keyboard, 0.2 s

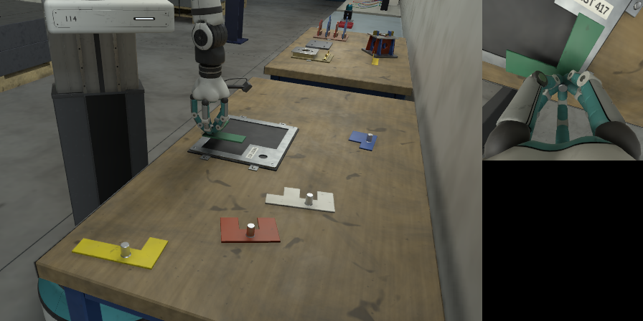R -59 452 1023, 3 100 1, -76 3 -65, 10, tips 0 -12 146, 12 -4 146, 8 11 147, -8 11 147, -12 -4 146. Base. Camera 519, 3 48 88, 100 -6 0

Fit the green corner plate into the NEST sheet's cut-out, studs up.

> f12 k1 j1 z19
